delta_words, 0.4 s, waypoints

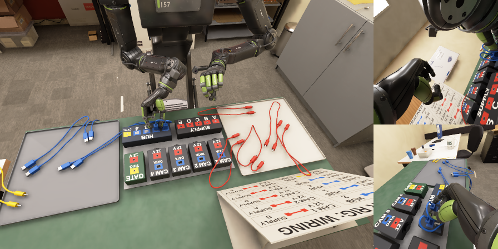R -93 548 369, 14 70 -70, -98 0 -20, 11, tips 14 28 125, 15 64 126, 6 44 74, -10 40 66, -22 39 59. L 100 442 405, 6 42 -90, 50 77 39, 14, tips 17 -27 107, 17 -67 108, 6 -43 75, -10 -40 66, -22 -39 60. Base. Camera 625, 4 82 56, 100 -5 0

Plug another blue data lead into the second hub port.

R right 0 tipaway 0 close 11t501504500i501492500m500500499r500500500l500500499 L right 0 close 1t500500500i499500500m500500500r500500500l500500500 B500500500
